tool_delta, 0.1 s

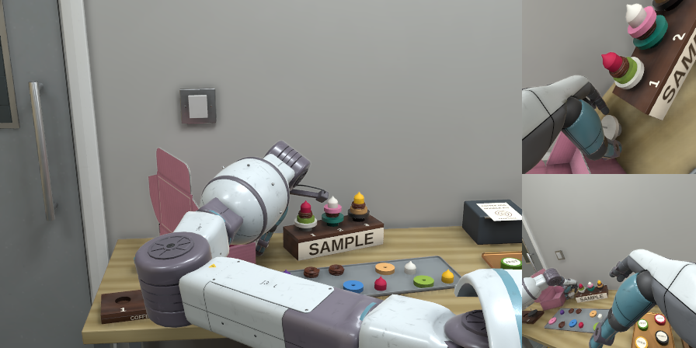R 529 351 1128, -77 62 14, -7 -29 95, 119, tips 21 -14 152, 30 130 154, 6 130 155. L -11 623 1426, -34 94 0, -2 -1 -100, 39, tips 21 -17 153, 22 -99 155, 9 -54 92. Base. Camera 660, -1 31 95, 100 2 0

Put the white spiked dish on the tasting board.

R500500500t500500500 L495503503500500500501t500500500i500500500m500500501 B500500500
